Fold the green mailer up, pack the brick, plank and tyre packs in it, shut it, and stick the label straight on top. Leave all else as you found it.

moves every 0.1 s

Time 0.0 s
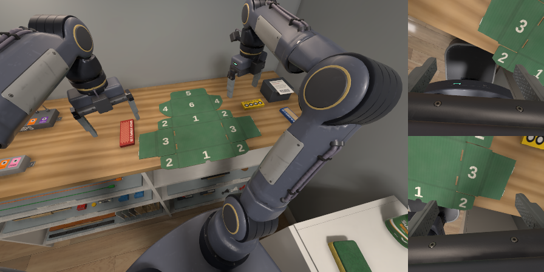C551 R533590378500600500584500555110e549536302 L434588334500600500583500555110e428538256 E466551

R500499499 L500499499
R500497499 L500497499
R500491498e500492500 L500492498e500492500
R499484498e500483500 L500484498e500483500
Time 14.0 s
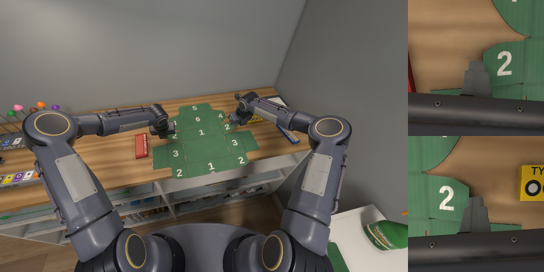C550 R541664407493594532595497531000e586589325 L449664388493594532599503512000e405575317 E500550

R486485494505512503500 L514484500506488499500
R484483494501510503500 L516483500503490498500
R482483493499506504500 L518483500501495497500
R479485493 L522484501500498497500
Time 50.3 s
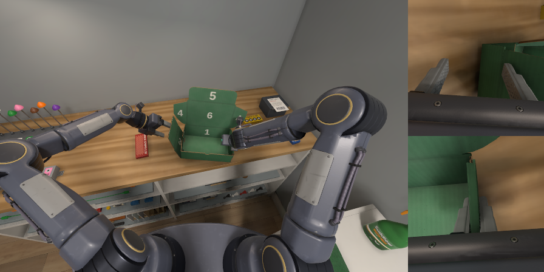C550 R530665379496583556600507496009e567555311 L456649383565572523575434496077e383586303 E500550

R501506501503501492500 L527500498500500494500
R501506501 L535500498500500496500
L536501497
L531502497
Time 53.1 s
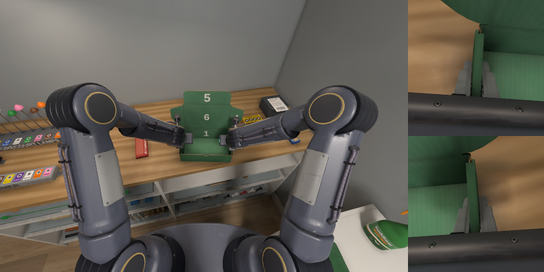C550 R530665379501583556600501496009e564555312 L472663382502582557600500496010e441552312 E500550

L502499499501501500495
L502498499501501500495
L502498499501501500495
hold
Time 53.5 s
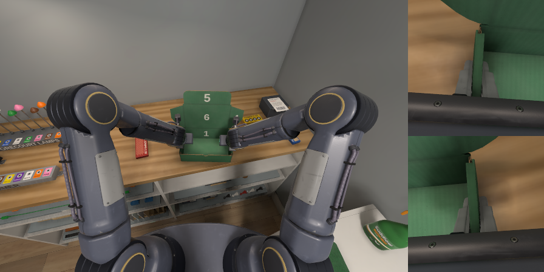C550 R530665379501583556600501496009e564555312 L472663382501582557600501496009e441552312 E500550

L502500499501501499507
L502504499
L502508499
L502511499
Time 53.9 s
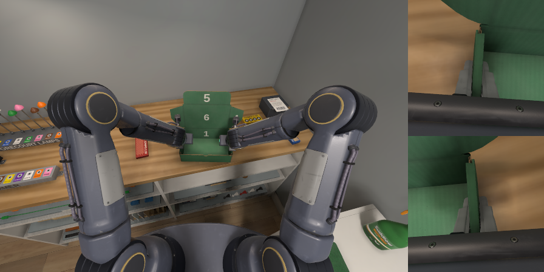C550 R530665379502583556600501496009e564555313 L472664382502582557600500497010e441553313 E500550

L502513499500501500507
L502515500
L502515500
L502515500
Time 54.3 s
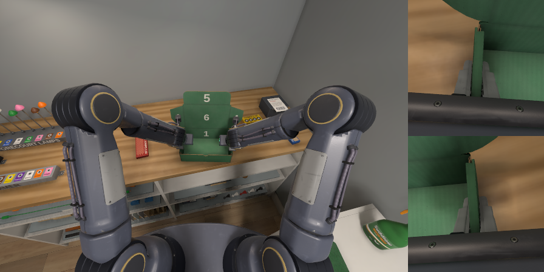C550 R530665380502583556600501496009e564555313 L472665382502583556600502495011e442553314 E500550

L501516500502499498507
hold
L501514500501498498507
L501509500
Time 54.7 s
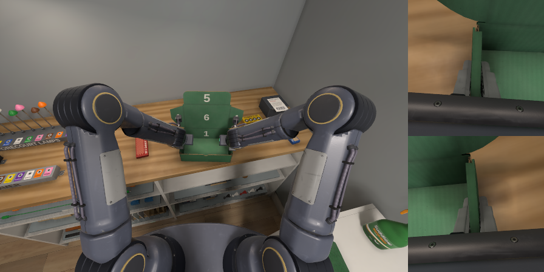C550 R530665380502583556600501496009e564555313 L472665383502582557600502493012e442553314 E500550

L501505500
L502504500
L502504501502501500507
hold
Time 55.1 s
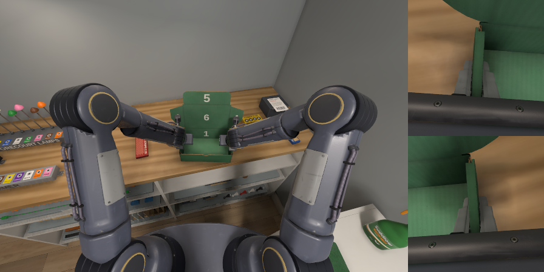C550 R530665379502583556600501496009e564555313 L472665382502583556600500496011e441553313 E500550

hold
hold
hold
R502505502503500499527 L502504501502501499526
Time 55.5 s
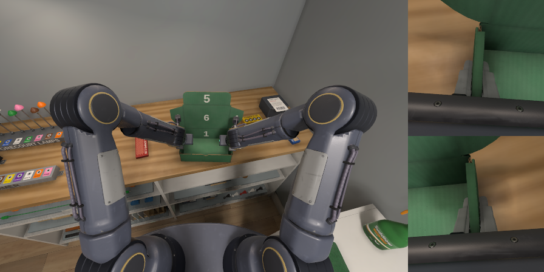C550 R530665379502583556600501496009e564555313 L472665382502583556600500496010e441553313 E500550

hold
hold
hold
hold
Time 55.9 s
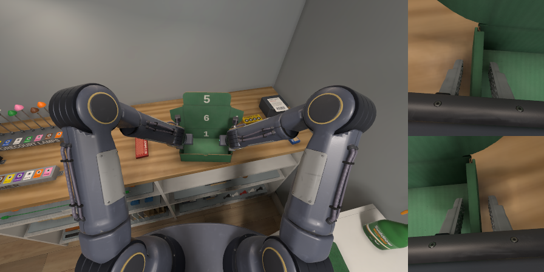C550 R529665379502583556600500496036e564555313 L472665382503583556600499495036e441553313 E500550

hold
R502501500 L500500499
R500485496 L499483494501499501500
R499466491501500500500 L497465488501498501500
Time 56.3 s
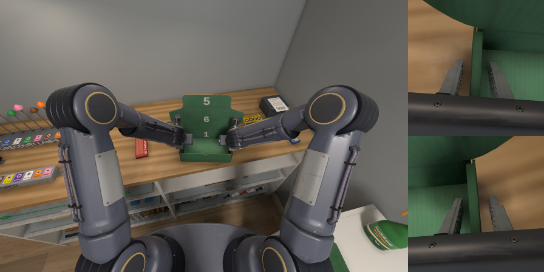C550 R529663378502583556600500496036e564553310 L472663380503584555600499496036e440551310 E500550

R499453488499500500500 L497452487500498501500
R502457487496499500500 L493457489496499500500
R512473490495497500500 L476473495491497499500
R522488492494496499500 L458488499487494499540
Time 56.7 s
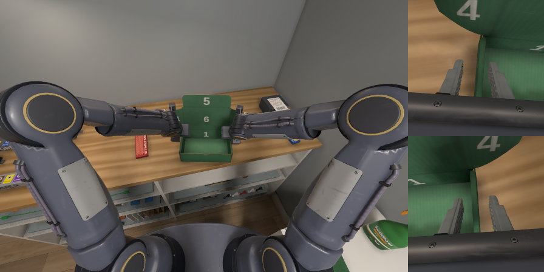C550 R531646373501585552600500498036e569545297 L467646376501587550600499499036e430544299 E500550

R527495492493496498500 L450498500486492498540
R528497491492495498500 L447503499486492498540
R528498490492495499500 L449508499485492498540
R528498491493495499500 L450511500485492498527
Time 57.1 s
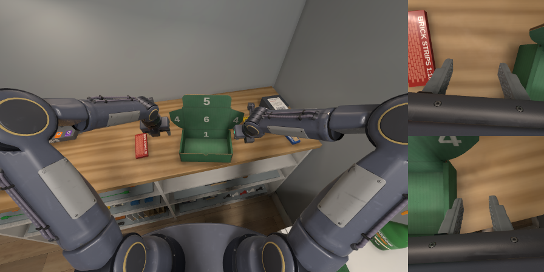C550 R543644370499591542600498505036e578545291 L445646376499595530599498511072e419548299 E500550

R530499491493495499500 L449513500485492498500
R528499490493495499500 L451514500485492499500
R528498490493495498500 L453517501485492499500e483525520
R526498491493495498500 L460518501487493499500
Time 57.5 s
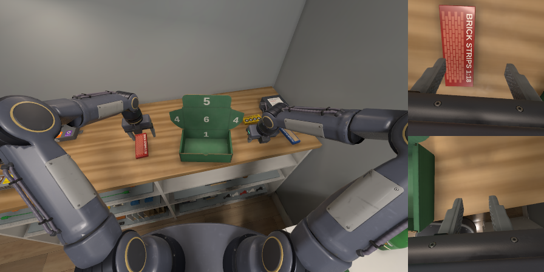C550 R556644366498595532599497513036e584545287 L423653377499600507597499524084e411557305 E500550

R515499494 L476512500493496499500
L493504499
hold
R500500500500500500500
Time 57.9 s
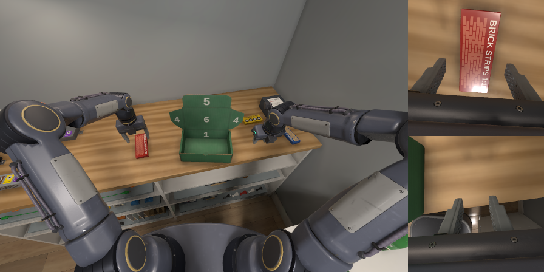C550 R560644364498596529599497516036e585546285 L417656377500600500596500527084e409561308 E500550

R500500500
hold
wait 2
R501499499
R501499498
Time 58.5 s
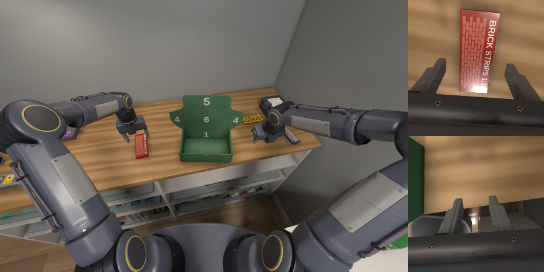C550 R560644364498596529599497516036e585546285 L417656377500600500596500527084e409561308 E500550

hold
hold
L500502499
L501518499
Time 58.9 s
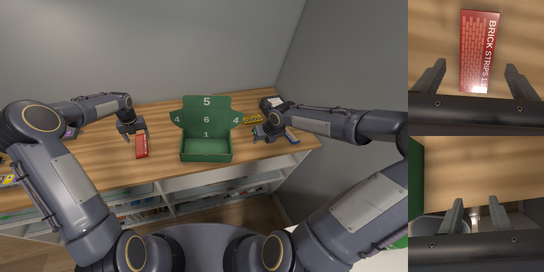C550 R560644364498596529599497516036e585546285 L417657377500600500596500527084e409561308 E500550

L501533499500500500488
L501531499
L500519499
L500509499
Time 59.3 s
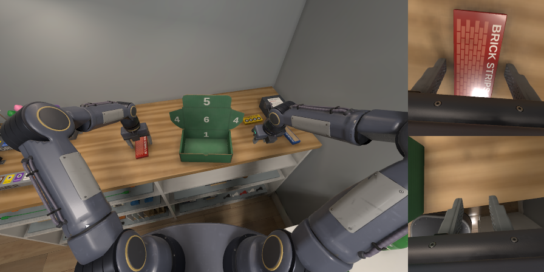C550 R560644364498596529599497516036e585546285 L418668377500600500596500527076e408566312 E500550

L500502499
hold
L500501499500501500483
hold
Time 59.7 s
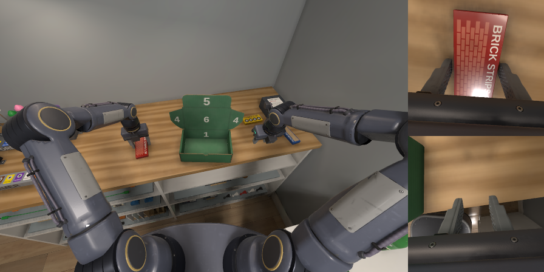C550 R560644364498596529599497516036e585546285 L418669377500600500596500527059e408566312 E500550

L501501499500500500500
L501501499500500500496
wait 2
L510479495500508500500
L521459491500518500500
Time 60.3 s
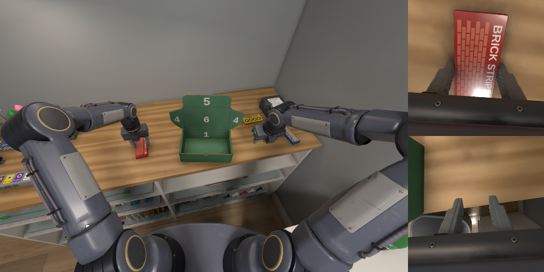C550 R560644364498596529599497516036e586546285 L419666376500600500598500522058e409564311 E500550

L530455489500524500500
L535465486500527500500
L537474485500528500500
L540479485500528500500
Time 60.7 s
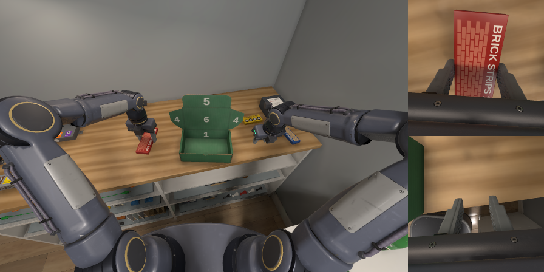C550 R560644364498596529599497516036e585546285 L434650371500600501598500483057e412555304 E500550

L542484486499528500500e506496498
L545487486499528500500
L545491488500527500500
L547493489500528500500
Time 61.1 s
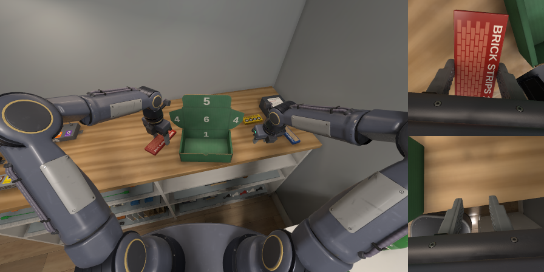C550 R560643364498596529599497516036e585546285 L453644365500600500583500444057e416553304 E500550

L547495492500528500500
L548497494500528500500
L548499497500528499500
L547501501500527499500
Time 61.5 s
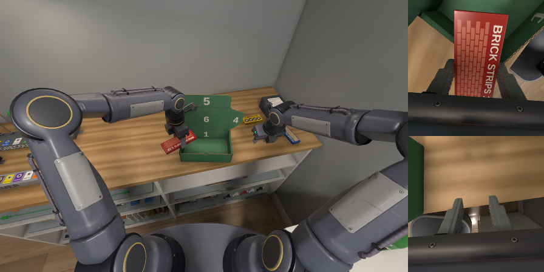C550 R560643364498596529599497516036e585545285 L473643363500600500552500415057e423555310 E500550

L547503505500528500500
L546504509501528500500e525520526
L544504511501528500500
L540505512500526500500
